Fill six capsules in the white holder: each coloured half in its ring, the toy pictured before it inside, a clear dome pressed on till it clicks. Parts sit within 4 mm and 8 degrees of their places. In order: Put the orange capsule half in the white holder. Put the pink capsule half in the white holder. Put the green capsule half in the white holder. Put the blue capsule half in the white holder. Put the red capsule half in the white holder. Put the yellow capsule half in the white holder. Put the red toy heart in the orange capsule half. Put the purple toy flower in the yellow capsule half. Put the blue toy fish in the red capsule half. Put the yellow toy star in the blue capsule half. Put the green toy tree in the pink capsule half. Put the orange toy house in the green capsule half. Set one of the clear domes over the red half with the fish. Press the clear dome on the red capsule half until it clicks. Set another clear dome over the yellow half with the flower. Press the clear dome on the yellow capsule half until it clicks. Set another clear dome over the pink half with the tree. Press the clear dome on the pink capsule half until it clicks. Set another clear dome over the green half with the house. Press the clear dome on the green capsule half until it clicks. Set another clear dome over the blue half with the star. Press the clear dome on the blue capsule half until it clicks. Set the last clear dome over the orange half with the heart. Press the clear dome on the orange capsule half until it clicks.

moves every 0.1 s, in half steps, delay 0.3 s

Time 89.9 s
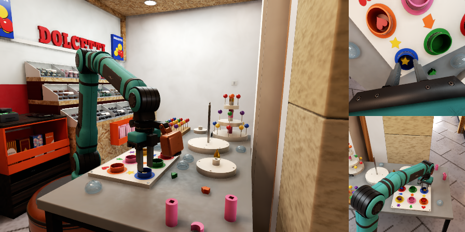C509 R476570414500600500562500578033

hold
hold
R498500500
hold
hold
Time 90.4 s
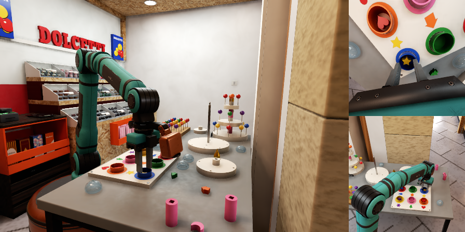C509 R475571413500600500562500578029

hold
R500504502
R500510502
R500514502
R500516500
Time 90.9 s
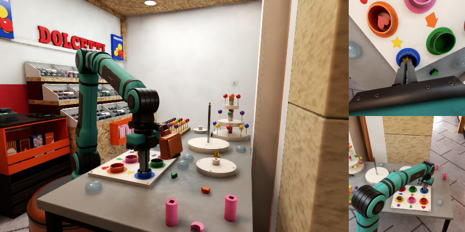C509 R475571413500600500562500578004

R500512500
R498510502
R499504504
R499502506
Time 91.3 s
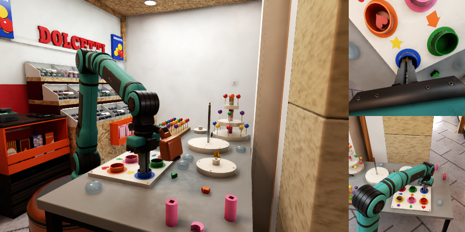C509 R475574413500600500562500578004

R501502508500498500500
R501502508
hold
R501500506
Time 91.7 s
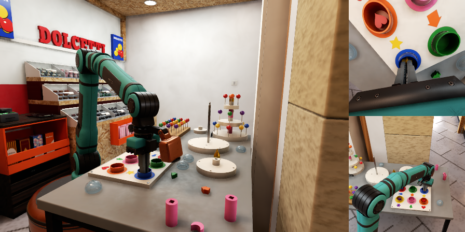C509 R475574413500600500562500578004

R501492504
R499482504
R500472502
R498466502
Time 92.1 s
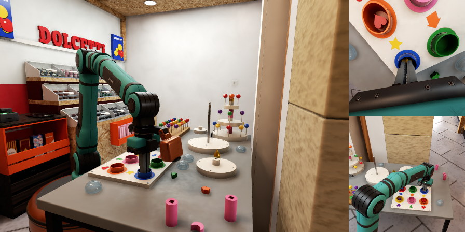C509 R475574414500600500562500579004

R500474502
R500484502500500500531
hold
hold
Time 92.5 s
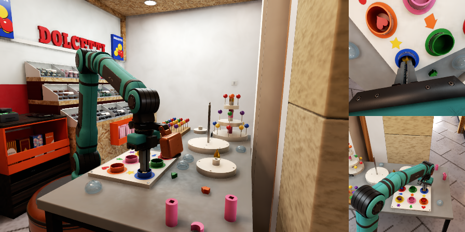C509 R475570414500600500562500579004

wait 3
R504490503498498500500
R512482504498496500500
R531480507500488500500
R555484511500480500506
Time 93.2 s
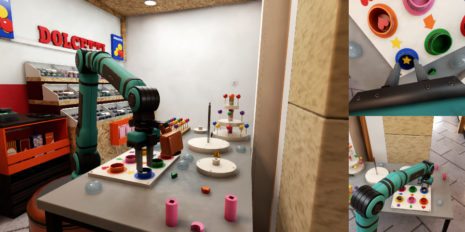C509 R475569414500600500562500579035

R583494513500472500500
R599504516500466500500
R601510516500466500500
R593512515500468500500
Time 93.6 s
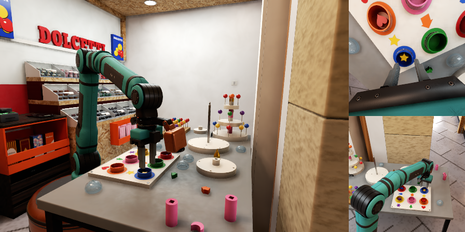C509 R480567415500600500556500583041

R571514512500476498500
R549512508500482498500
hold
R512502504
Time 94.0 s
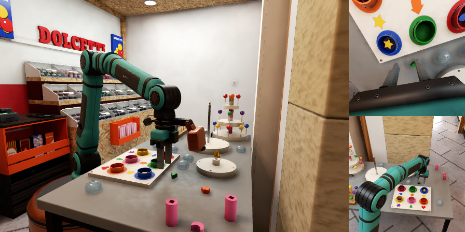C509 R495569417499600500541500591041

hold
R500498502
hold
hold
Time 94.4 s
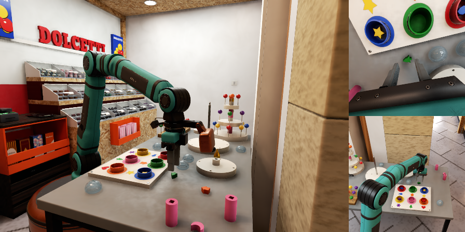C509 R500570417500600500535500594041

R498508502500496500500
R498518502500492500500
R498528502500490500500
R500532502
R500526502
R500520502
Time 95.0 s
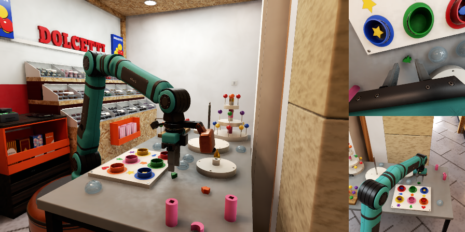C509 R500571417500600500534500594041

hold
R500504500500500500483
hold
hold
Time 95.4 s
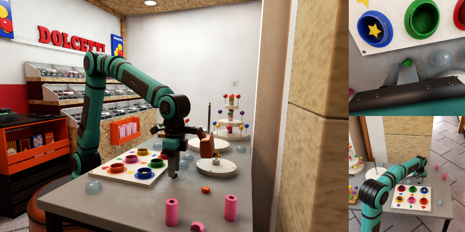C509 R500576418500600500531500595041

R498498502
R498496502
R498486502
R498470502500498500500
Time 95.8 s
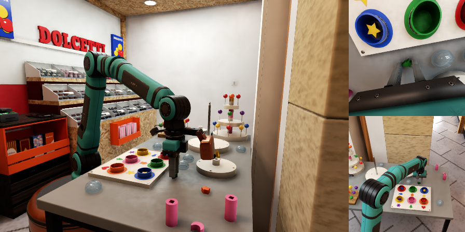C509 R500577417500600500531500595027

R491446507498492500500
R482430513498482500500
R464434524500464500500
R448448534500448500500
R434470544500434500500
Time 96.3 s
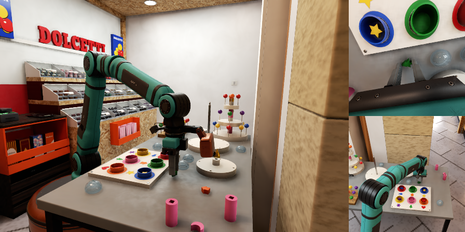C509 R500573418500600500529500596027

R427482549500426500500
R423490552500422500500
R423494552500422500500
R423496552500422500500
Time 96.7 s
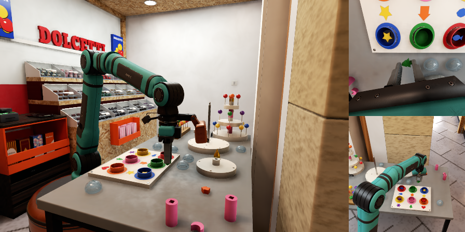C509 R494565422500600500508500600027

R423496552500422500500
R423494552500420500500
R421494552500420502500
R420494554500420502500
